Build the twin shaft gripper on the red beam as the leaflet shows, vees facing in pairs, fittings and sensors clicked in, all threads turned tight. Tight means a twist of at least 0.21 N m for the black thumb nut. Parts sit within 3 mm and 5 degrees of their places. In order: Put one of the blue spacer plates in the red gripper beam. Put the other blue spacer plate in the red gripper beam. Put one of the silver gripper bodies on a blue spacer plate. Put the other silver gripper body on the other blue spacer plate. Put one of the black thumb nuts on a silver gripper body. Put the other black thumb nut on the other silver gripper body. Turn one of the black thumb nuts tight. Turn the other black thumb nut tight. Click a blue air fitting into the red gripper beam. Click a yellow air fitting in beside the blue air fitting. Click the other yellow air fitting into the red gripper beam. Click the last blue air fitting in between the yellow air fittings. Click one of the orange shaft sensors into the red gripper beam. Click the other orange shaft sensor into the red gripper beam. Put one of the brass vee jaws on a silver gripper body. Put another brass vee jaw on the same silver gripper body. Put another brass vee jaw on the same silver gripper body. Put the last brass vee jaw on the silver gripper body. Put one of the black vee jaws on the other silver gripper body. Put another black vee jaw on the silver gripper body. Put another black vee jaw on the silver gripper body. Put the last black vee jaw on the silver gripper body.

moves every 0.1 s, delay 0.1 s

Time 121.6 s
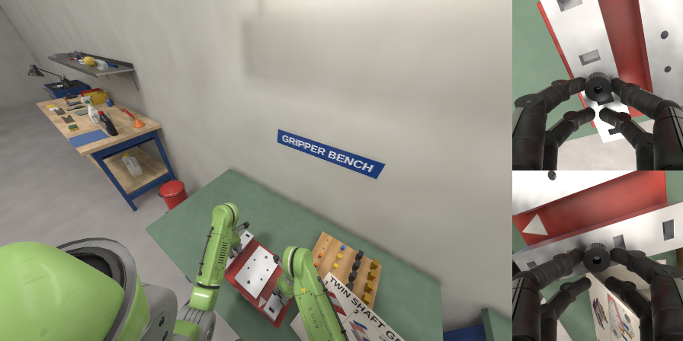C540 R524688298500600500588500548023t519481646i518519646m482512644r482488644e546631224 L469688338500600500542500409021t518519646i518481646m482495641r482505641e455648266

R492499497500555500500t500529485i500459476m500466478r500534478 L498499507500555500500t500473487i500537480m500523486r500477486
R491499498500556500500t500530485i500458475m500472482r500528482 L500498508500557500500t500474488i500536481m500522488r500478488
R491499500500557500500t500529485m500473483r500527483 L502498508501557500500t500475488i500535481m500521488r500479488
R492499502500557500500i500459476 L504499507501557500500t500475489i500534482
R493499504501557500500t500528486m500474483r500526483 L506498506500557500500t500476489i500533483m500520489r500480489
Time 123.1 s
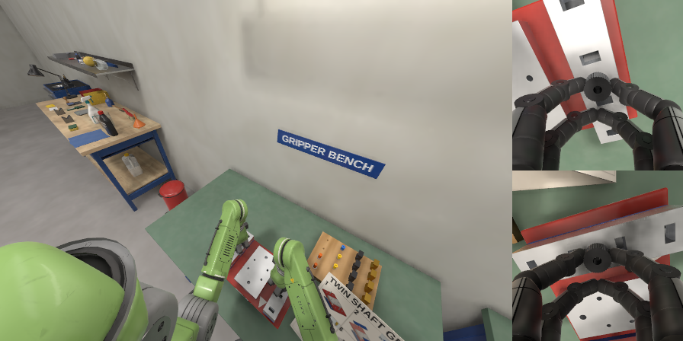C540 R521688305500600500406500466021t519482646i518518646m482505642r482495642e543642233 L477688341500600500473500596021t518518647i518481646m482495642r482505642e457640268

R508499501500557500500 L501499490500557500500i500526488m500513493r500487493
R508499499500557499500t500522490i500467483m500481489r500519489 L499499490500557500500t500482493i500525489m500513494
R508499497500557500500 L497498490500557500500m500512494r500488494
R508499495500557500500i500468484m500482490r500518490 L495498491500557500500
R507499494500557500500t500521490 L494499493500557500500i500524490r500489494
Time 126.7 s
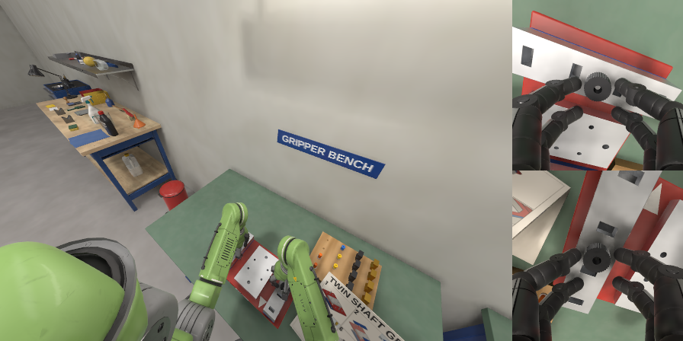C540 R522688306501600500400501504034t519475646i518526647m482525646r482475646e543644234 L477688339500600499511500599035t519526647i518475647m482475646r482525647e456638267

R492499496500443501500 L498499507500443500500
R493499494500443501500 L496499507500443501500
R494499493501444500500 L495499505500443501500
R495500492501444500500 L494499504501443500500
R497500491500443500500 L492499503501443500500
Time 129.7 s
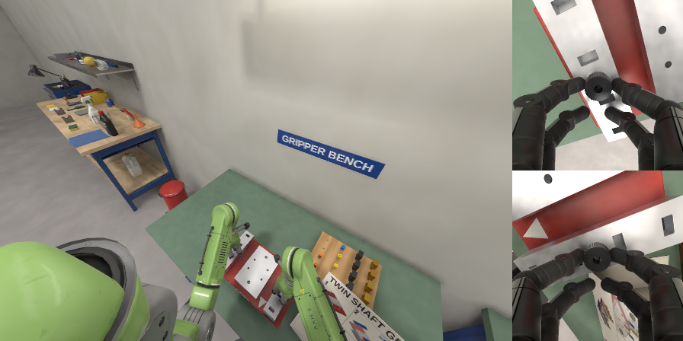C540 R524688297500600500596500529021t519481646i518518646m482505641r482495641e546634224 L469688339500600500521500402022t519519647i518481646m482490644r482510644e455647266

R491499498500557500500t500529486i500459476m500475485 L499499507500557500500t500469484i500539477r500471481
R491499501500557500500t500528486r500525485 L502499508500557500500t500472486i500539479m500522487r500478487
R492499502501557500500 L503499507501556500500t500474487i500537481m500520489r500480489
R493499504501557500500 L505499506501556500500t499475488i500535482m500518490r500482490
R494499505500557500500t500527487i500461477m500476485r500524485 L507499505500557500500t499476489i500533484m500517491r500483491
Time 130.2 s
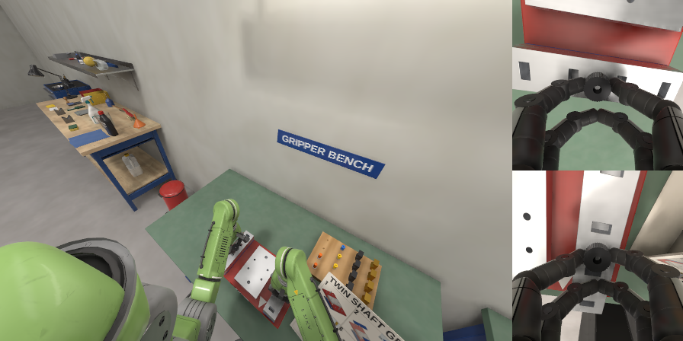C540 R520688298500600500578500437021t518482646i518518646m482505641r482495641e545638227 L470688343500600500432500426021t519518646i518481646m482495641r482505641e456645270

R496499506500557501500t500526488i500461479m500477486r500523486 L508498503500557500500t499477490i500532485m500516492r500484492
R497499507500557500500i500462479 L509498501500557500500t500478490i500531485m500515492r500485492
R499499507500556500500t501525488m500478487r500522487 L509499500500557500500i500531486m500514493
R501499508501557500500i499463480m500479487 L509499498500557499500t500479491i500529487m500513493r500486493
R503498507501557500500t500525489i499464481m500479488r500521488 L508498495500557499500r500487493
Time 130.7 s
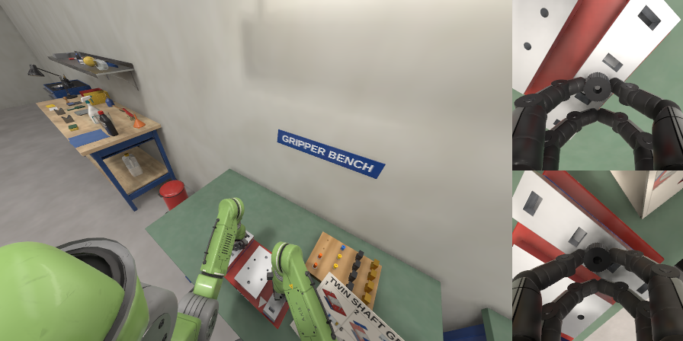C540 R518688302500600500483500401021t518482646i518518646m482505642r482495642e543642231 L474688344500600500403500524021t519518646i518481646m482495642r482505642e457642271

R504498506500557500500 L507499494500557500500i500528488m500512494r500488494
R506499505500557500500 L506499492500557500500t500480492
R507499504500557500500t500524489i499465482m500480489r500520489 L505498491500556500500i500528488m500511494
R508499502500556500500t501523489i499466482m500481489r500519489 L503499490500556500500t500481492i500527488r500489494
R508499501500556500500t501522490i499467483m500482490r500518490 L501499490500556500500i500526489m500510495r500490495
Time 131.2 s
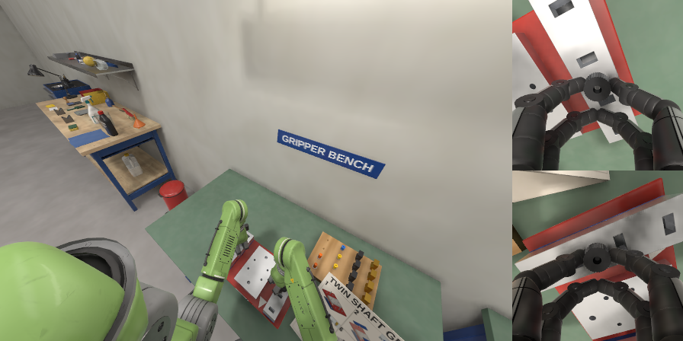C540 R521688305500600500405500468021t518482646i518518646m482505642r482495642e543645233 L477688341500600500474500597021t519518647i518481647m482495642r482506642e457639267

R509499499500557499500i499467483m500483490 L499499490500557500500t499482493i500525490m500509496
R509499497500557500500i499468484r500517490 L497499490500557500500i501524490r500491496
R508499495500557500500t500521491i499468485m500483491r500517491 L496499491500557500500m500508496
R507498493500557500500i499468485 L494499492500557500500t500482493i501523490r500492496
R505499492500557500500i499468485m500484491 L493499493500556500500t500483493i501522491m500507496
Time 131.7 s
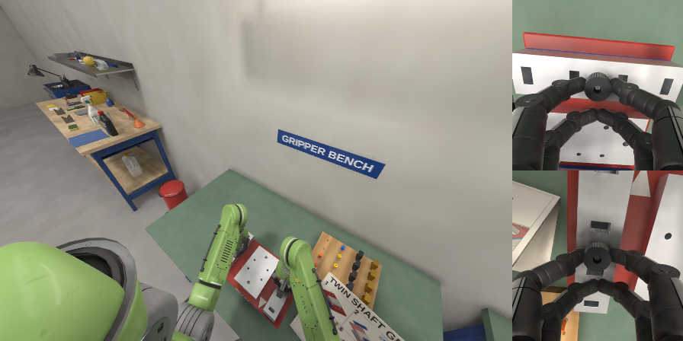C540 R526688304500600500434500575021t519482646i518519647m482505642r482495642e544647232 L476688336500600500580500560021t518519647i518481647m482494642r482506642e455636262

R504499491500556500500 L492499495500556500500m500507497r500493497
R502498491500556500500t500520491i499469484r500516491 L491499497500557500500t500484494i501521492m500506497
R500499490500556500500i499469485 L491499499500557500500r500494497
R498499490500557500500i499469485m500485492r500515492 L491499501500556500500
R497499491500553500500 L492499502501552500500i501521492
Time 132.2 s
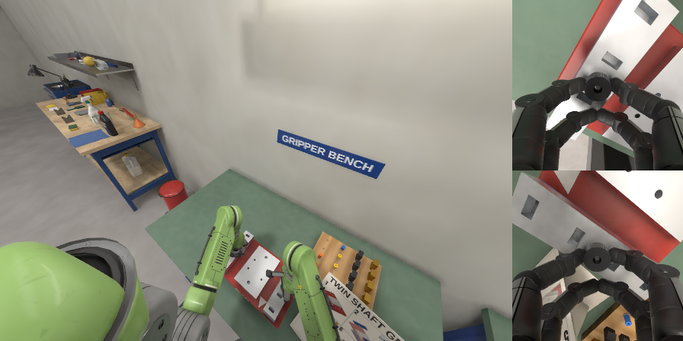C540 R526688300501600500534500594021t518482646i518519647m482505642r482495642e544649229 L471688336500600499591500459021t519519647i518481647m482494642r482506642e454632261

R498499494500533501500t500520492i499469485 L495498501501533500500i501520492
R499499497500512501500i499469485 L498498500500512500500i501520492
Rt500517493i499473488m500488494r500512494 L499499499m500505498
Rt500511496i498481493m500497499r500504499
Rt500506498i499489496m500499500r500501500 Lt500488496i501515495m500504498r500496498
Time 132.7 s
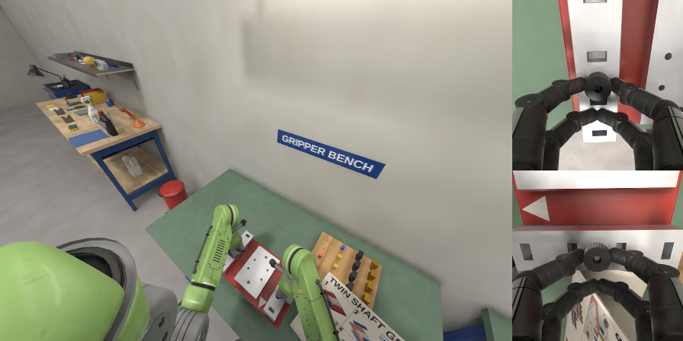C540 R526688299500600500560500580022t518481646i518519647m482506643r482494643e544650228 L470688336500600500575499434022t519519647i518481647m482494642r482506642e454631261

Rt500502499i500496499m500499500r500501500 Lt500496499i500505499m500502500r500499500
Rt500500499i500500499m500499499r500500499 L500499498500500501500t500501500i500499500m500499500r500501500
Rt500499500i500501500m500500499r500500499 Lt500501500i500499500r500501500
R500499499t500499500i500501500m500501499r500499499 L500499499t500502500i500498500m500498500r500502500
Rt500498500i500501500m500502500r500498500 Lt500502500i500498500m500498500r500502500
R501499499500497500500t500495500i500505500m500508501r500492501 L500499499501496499500t500505499i500495499m500491501r500508501
R502499502500477500500t500495500m500513503r500487503 L503499497501477500500t499505499m500487502r500513502
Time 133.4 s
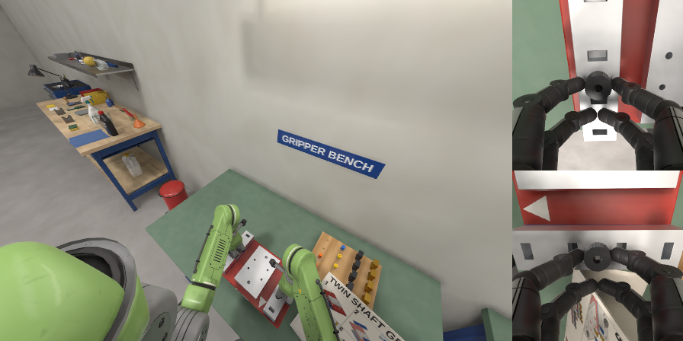C540 R526688299500600500559500581029t518477646i518522647m482509643r482491643e545650228 L470688337500600500577500436029t519523647i518477647m482490643r482510643e454631261

R503500505500455500500t500497500i500503499m500514503r500486503 L507500495500455500500t499503499i500497499m500487503r500513503
R502500507500445500500m500511503r500489503 L509499497500445500500i500499500m500490503r500510503
R500500508500443500500t500501500 L508499499500443500500t500499500m500494502r500506502
R499499508500443500500 L508499500500443500500
R497499507500444500500m500502500r500498500 L508500501500444500500r500502500
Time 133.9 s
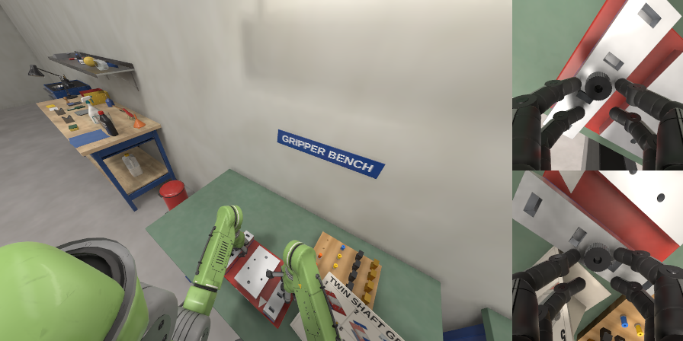C540 R526688303500600499467501594035t518475646i518525646m482524646r482476646e544648232 L474688336500600500596500526035t518525647i518475647m482476646r482524646e455635262

R495499506501443500500m500501500 L507499503500443500500m500499500
R494500504501443500500r500499500 L507499504500443500500r500501500
R493500503500443500500 L506499506500443500500
R492499502500444500500 L504499507501444500500
R492499500500444500500 L501499507500444500500
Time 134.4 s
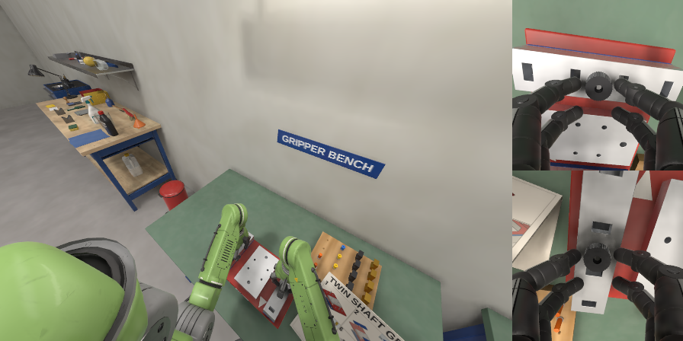C540 R523688306500600500401500517034t518475646i518525646m482525646r482475646e543646234 L477688339500600500524500597035t518525647i518475647m482475646r482525646e456639266

R492499498500443500500 L499500507500443500500
R492499496501443500500 L498500507500443500500
R492500494500444500500 L497499507500443500500
R494500493500443500500 L495499506500443500500
R495499492500443501500 L494499504500443500500
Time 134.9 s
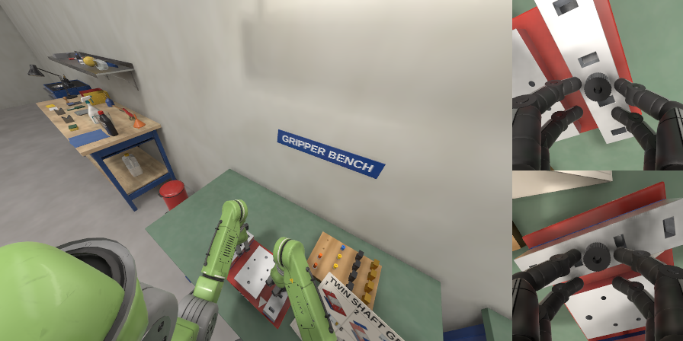C540 R519688304501600500430500429034t518475646i518525646m482525646r482475646e543643233 L476688343500600500433500575034t518525647i518475647m482475646r482525646e457642270

R497499491500443501500 L493499502500443500500
R498499491500443500500 L492499502500444501500
R500500491500444500500 L491499500500444500500
R502500491500443500500 L491499498501443500500
R504500491501443500500 L492500495500443500500
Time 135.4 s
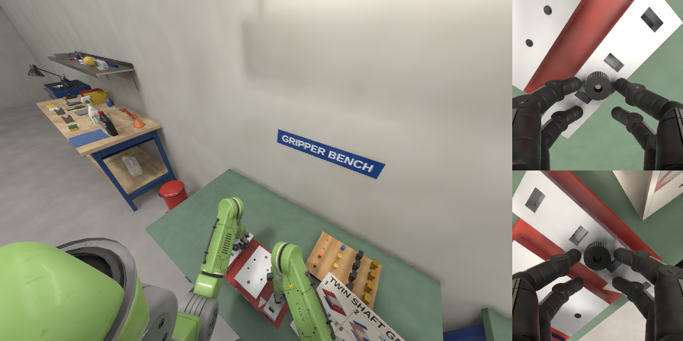C540 R518688300500600500539500408034t518475646i518525646m482525646r482475646e544640229 L471688344500600500405500467034t518525647i518475647m482475646r482525646e456644271

R505499491500444500500 L493499494500444500500
R507499493500443500500 L494499493500443500500
R508500495500443500500 L496500492500443500500
R509500497500444500500 L498500491500443500500
R509499499500444500500 L499499491500444500500
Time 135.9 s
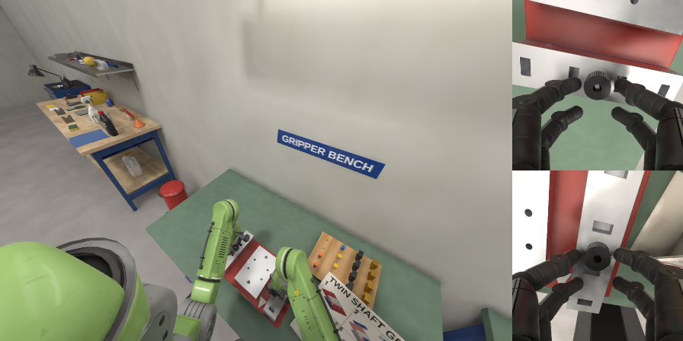C540 R522688297500600500600500490034t518475646i518525646m482525646r482475646e545636225 L468688341500600500484500401034t518525647i518475647m482475646r482525646e455647268

R508500500500443500500 L501499491500444500500
R508500502500447500500 L502499491500447500500
R505499501500467500500 L502500494500467500500
L501500497500488500500
hold
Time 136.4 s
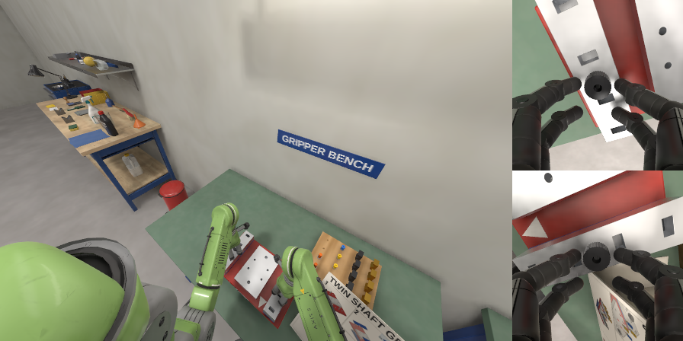C540 R525688298500600500581500558034t518475646i518525646m482525646r482475646e546634224 L469688338500600500552500415034t518525647i518475647m482475646r482525646e455649265

R500500499500500500500
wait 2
R500499499t500502500i500498500m500498500r500502500 Lt500497500i500503500m500502500r500498500
R500499499500501500500t500508500i500493500m500492500r500508500 L500499499500501500500t500495500i500508500m500508500r500492500
Rt500502499i500497499m500497499r500504499 Lt500495500i500510500m500510500r500490500
Rt500512496i500482494m500482494r500518494 L500500499500500500500t500495500i500505500m500504500r500496500
Rt500499500i500501500m500498500r500502500 L500500499t500498500i500499500m500504500r500496500
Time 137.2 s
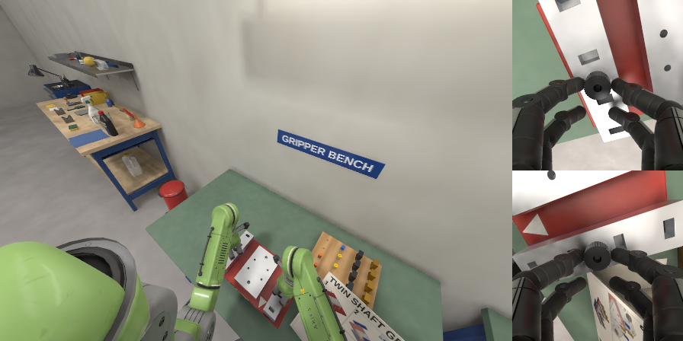C540 R525688298500600499582500558025t518480646i518521645m482518645r482482645e546634224 L469688338500600500552500415025t518521647i518480647m482483646r482517646e455649265

R499499499501504500500t500498501m500498501r500502501 L500499499500504500500t500488495i500517493m500514494r500486494
R496499498501524500500t500503499i500496499m500501501r500499501 L498499502500524500500t500477490i500533484m500530485r500471485
R494500496500545500500t500516494i500477491m500482492r500519492 L498500506500545500500t500471485i500543475m500536477r500464477
R492500497500555500500t500528487i500462480m500466480r500534480 L499499508500555500500t500473486i500541476m500525484r500475484
R491499499500557500500t500529485i500460477m500466478r500535478 L501499508500557500500i500539478r500476486
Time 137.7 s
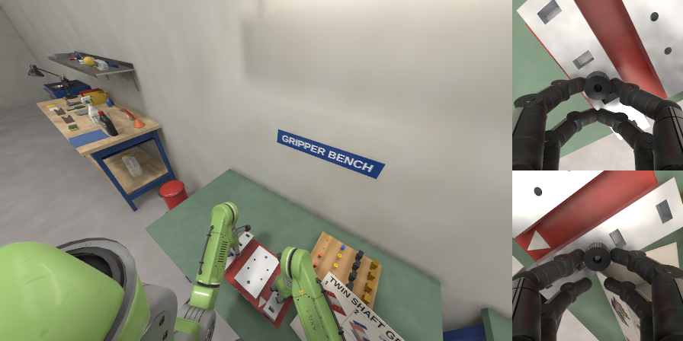C540 R523688297500600500599500516022t518481646i518519645m482507642r482493642e545636224 L468688340500600500509500400021t519518646i518481646m482495641r482505641e455648267

R492499501500557500500t500530485i500459477m500472482r500528482 L502499507500557500500t500474487i500538479m500522487r500478487
R492499502500557500500 L504499506500557500500t500474488i500537481m500522488r500478488
R493499504501557500500t501529485i500460477m500473483r500527483 L506499505501557500500t500475488i500536481m500521488r500479488
R495499505501556500500t501528486r500526483 L507499504501557500500t500476489r500480489
R496499506500556500500t501527487i500461478m500475484r500525484 L508499502500557500500i500535482m500520488
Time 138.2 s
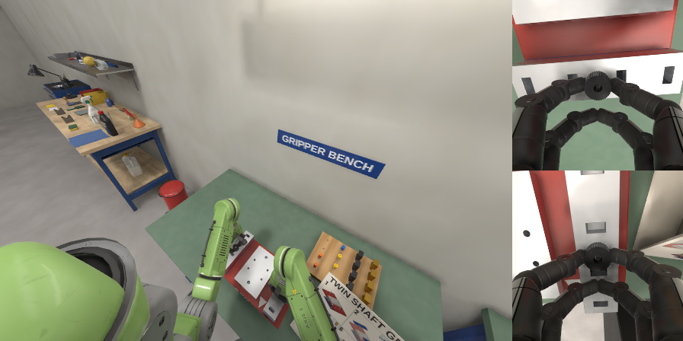C540 R519688299500600500561500421020t518482645i518519645m482505641r482495642e544640227 L470688343500600500417500444021t519518646i518481646m482495642r482505642e456645270

R498499507500557500500t500526487i500463480m500476485r500524485 L509499500500556500500t499477490i500534483m500519489r500481490
R500499507500557500500 L509499498500557500500m500518490r500482490
R501499507501557500500t500525488i500464481m500477486r500523486 L508499496500557500500t499478490i500533484
R503499507501557500500 L508499495500557500500
R505499506500557500500i500465481r500522486 L507499493500557500500t500479491i500532485m500517491r500483491
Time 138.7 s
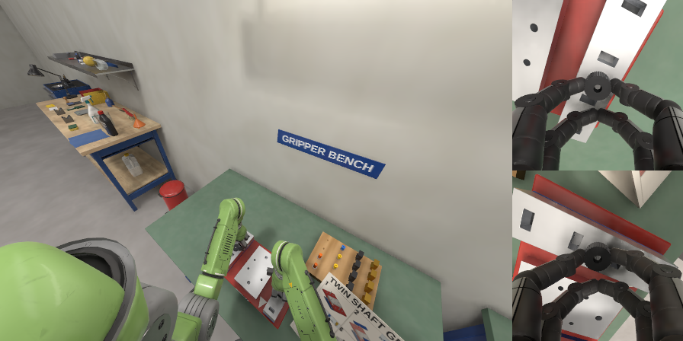C540 R518688303500600500451500413021t518482646i518519645m482505641r482495642e542643232 L475688343500600500417500555021t518518646i518481646m482495642r482505642e457643270

R506499505500557500500m500478487r500522487 L505499492500556500500
R507499503500556500500 L504499491500556500500
R508499501500556500500e500503502 L502499490500557500500i500531485m500516491r500484491e498488491
R508499500500557500500e501502501 L500499490500557500500e499491494
R508499498500557500500t500524489i500465482 L498499490500556500500
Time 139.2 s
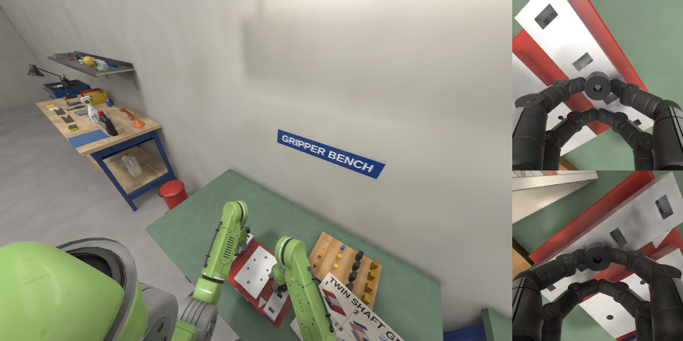C540 R522689306500600500400500501021t518482646i518519645m482505642r482495642e543646234 L477689339500600500508500600021t518518646i518481646m482495642r482505642e456640266

R508499496500557500500 L497499490500556500500
R507499495500557499500 L495499491500557500500t500479491i500530486m500515492r500485492
R506499493500556499500e500503499 L493499493500557500500e497488492
R505499492500556500500t500524489i500466483m500479488r500521488 L492499494500557500500t500480491i500529486
R504499491500557500500 L491499496500557500500
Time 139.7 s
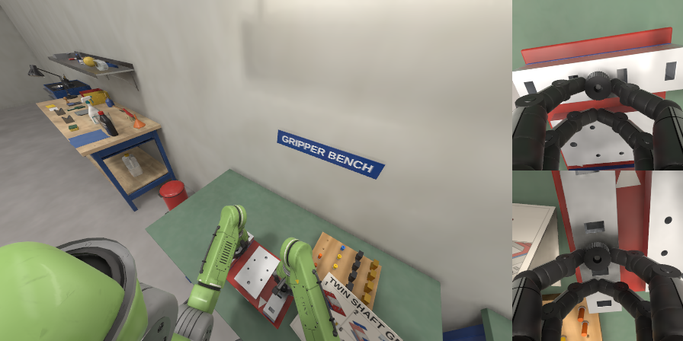C540 R526689303500600500452500588021t518482646i518519646m482505642r482495642e544648232 L475689336500600500591500541021t518519646i518481646m482495642r482505642e455635262

R502499490500557500500t500523489 L491499498500557500500
R500499491500557500500i500466483m500480488r500520488 L491498499500556500500
R498499491500557500500 L491499501501557500500
R497499491500553500500t500522490i500467484m500480489r500519489 L492499503501553500500
R498499494500533500500 L496498502500533500500
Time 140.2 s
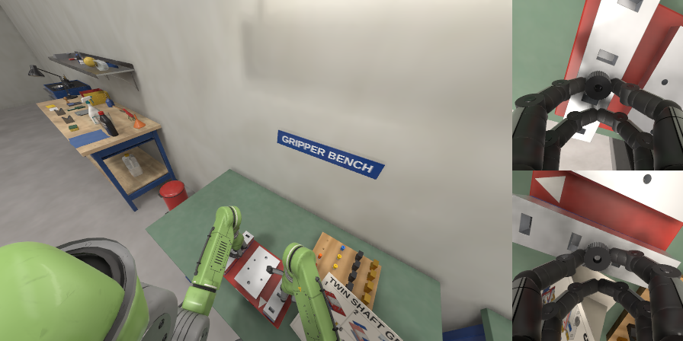C540 R526689299500600500553500585021t518482646i518519646m482505642r482495642e544650228 L470689336500600500581500441021t518519646i518481646m482495642r482505642e454631261

hold
R500499499500502501500
hold
Ri500468484m500481489
Rt501521490r500518489
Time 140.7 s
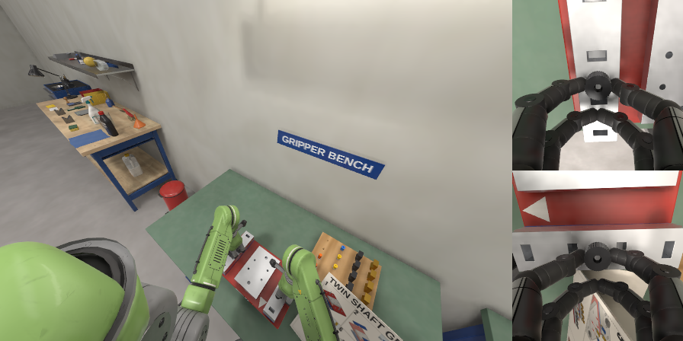C540 R526689299500600500562500579021t518482646i518519646m482505642r482495642e545650228 L470689336500600500575500433021t518519646i518481646m482495642r482505642e454631261

Rm500482490r500518490
Rt500521491i500469485 L500498499
hold
hold
Rt500511496i500483494m500490495r500510495 L500498499500501500500t500489496i500516494m500508496r500492496
Rt501500500i500499500m500499500r500501500 Lt500499500i500501500m500501500r500499500
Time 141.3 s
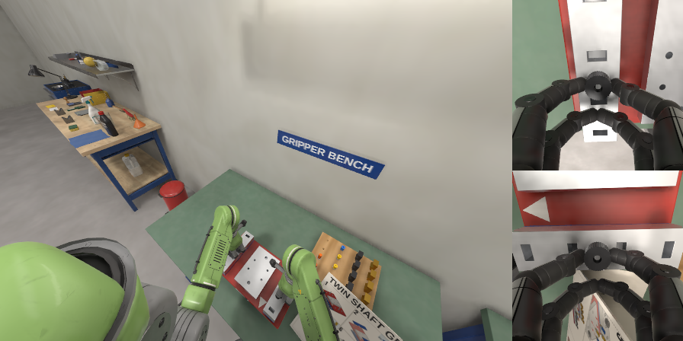C540 R526689299500600500561500579021t518482646i518519646m482505642r482495642e545650228 L470689336500600499574500433022t518519646i518481646m482495642r482505642e454631261

Rt501499500i500501500m500501500r500499500 Lt500501500i500499500m500499500r500501500
Rt500499500i500502500m500501500r500499500 Lt500501500i500499500m500499500r500501500
Rt500499499m500502499r500498499 Lt500502500i500498500m500498500r500502500
R500500499500497500500t500498500i500502500m500502500r500498500 L500499498501496500500i500498500m500498500r500502500
R502500502500477500500t500494500i500506500m500512502r500488502 L503499497501477500500t500506500i500495500m500488502r500512502
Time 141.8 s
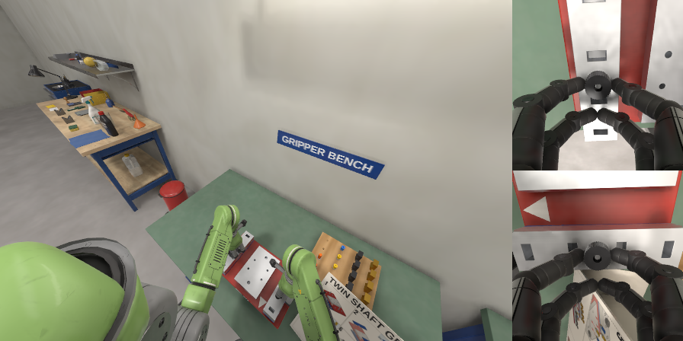C540 R526689299500600500561501579027t518479646i518521646m482508642r482492642e545650228 L470689337500600500575500433027t518522647i518479647m482492643r482508643e454631261

R503499505500455500500m500514503r500486503 L506500495500456500500i500496500m500486503r500514503
R502499507500445500500t500497500i500504500m500514503r500486503 L508499496500445500500t500503500m500487503r500513503
R501500508500444500500i500499500m500509502r500491502 L509499498500443500500t500499500m500491502r500509502
R499500507501443500500t500501500i500499500 L509500500500443500500i500500499
R497499507501443500500 L508500501500443500500
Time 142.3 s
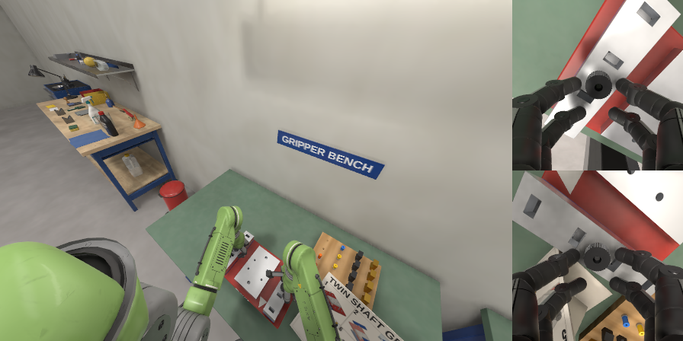C540 R527689303500600499479501598036t519474646i518526646m482523646r482477646e544649231 L474689336500600500599500514035t518526647i518474647m482477646r482523646e455635262

R495499506500443500500m500501501 L507499503500443500500
R494499505500444500500m500501501r500499501 L507499504500444500500m500499500
R493499503501444500500 L505499506501444500500
R492500502501443500500 L503499507501443500500
R492500500500443500500 L502500507500443500500
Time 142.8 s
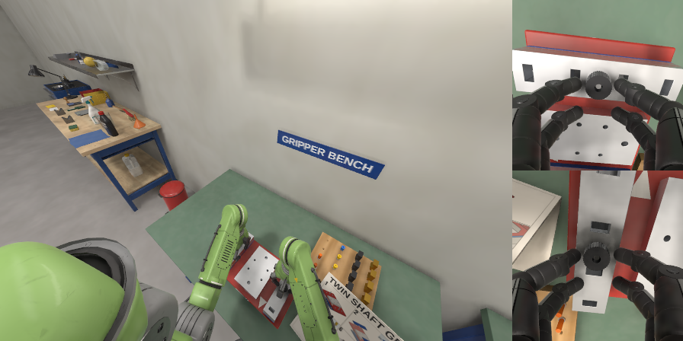C540 R523689306500600500404500529035t519475646i518525646m482525647r482475647e543647234 L477689338500600500535500593034t518525647i518475646m482475646r482524646e456639265

R492499498500443500500 L501499507500443500500
R492499496500444500500 L498499507500444500500
R492500495500444500500 L496499507500443500500
R494499493500443500500 L495499506500443500500
R495499492500443500500 L494499504501444500500
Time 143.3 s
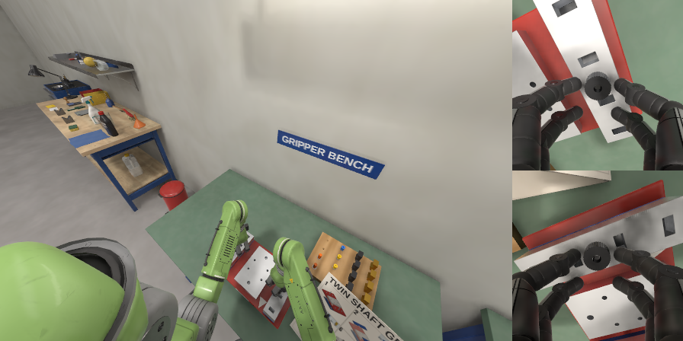C540 R519689304500600500437500422035t519475646i518525646m482525647r482475647e542644233 L476689343500600499427500568034t518525647i518475646m482475646r482524646e457641270

R497500491500444500500 L493499503501444500500
R498500490500444501500 L492499501500443500500
R500499490500443501500 L492500499500443500500
R502499491500443500500 L492500498500444500500
R504500492501444500500 L492499496500444500500
